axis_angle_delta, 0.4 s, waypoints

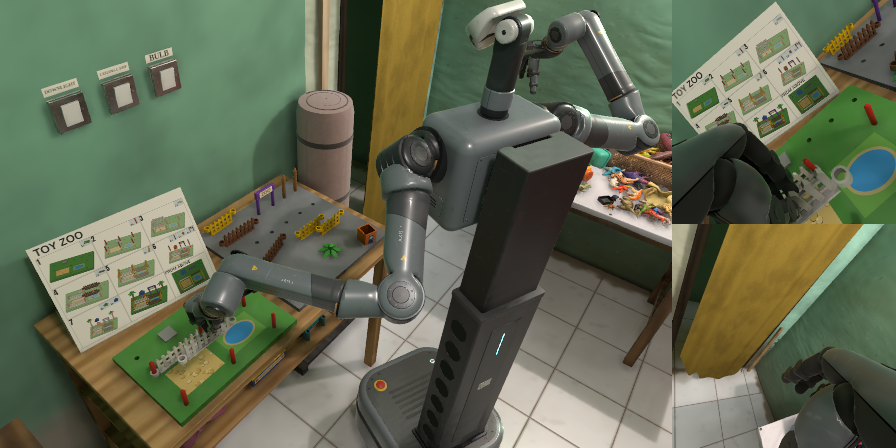R 360 -451 485, 0 -1 -100, 92 -39 0, 96, tips 17 -13 122, 29 106 123, 6 107 125, -18 107 121. L 124 672 172, -2 0 -100, -95 -32 2, 0, tips 17 -38 123, 24 -54 125, 6 -53 124, -13 -42 57. Base. Camera -659 782 1107, 67 -38 -64, -47 -88 3

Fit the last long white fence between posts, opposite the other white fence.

right position: 0.0 0.0 0.0; thumb: 0.0 0.0 0.0
left position: -3.5 2.2 -4.0; rotation: -0.60 0.38 0.70 0.6; gripper: 0.1; thumb: 0.3 -2.2 -0.9; index: -0.1 1.3 -0.6; middle: 0.0 1.0 -0.6; ring: 0.0 0.1 0.0
base: 0.0 0.0 0.0
